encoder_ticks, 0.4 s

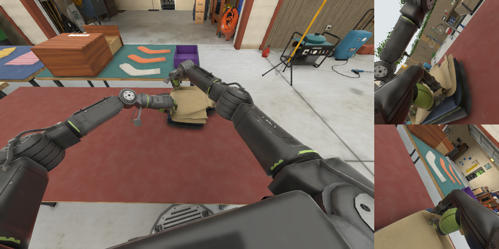R joints 79 6 -70 27 61 -41 -1, 772 -112 862, 22 -6 -97, 91 36 19, 3, tips 17 30 124, 21 49 125, 4 48 126, -13 47 122, -28 49 109. L joints 73 22 -81 72 124 -39 -81, 563 -62 862, 29 -42 -86, 17 91 -39, 5, tips 14 -30 124, 22 -49 125, 5 -49 127, -13 -48 122, -28 -49 109. Torso joints 344. Base. Head -14 50. Camera 99 -19 1308, 62 -16 -77, -24 -97 0
2951,2112,1253,2352,2745,1584,2039,3,17,30,124,21,49,125,4,48,126,-13,47,122,-28,49,109,2877,2304,1123,2868,3458,1599,1130,5,14,-30,124,22,-49,125,5,-49,127,-13,-48,122,-28,-49,109,344,0,0,2048,1889,2617

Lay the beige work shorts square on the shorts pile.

2948,2097,1257,2324,2750,1597,2024,0,20,73,102,18,23,111,5,35,118,-13,46,122,-28,50,109,2879,2307,1108,2865,3477,1606,1112,0,17,-51,117,20,-36,119,5,-41,122,-12,-48,122,-28,-49,109,344,0,0,2048,1889,2617
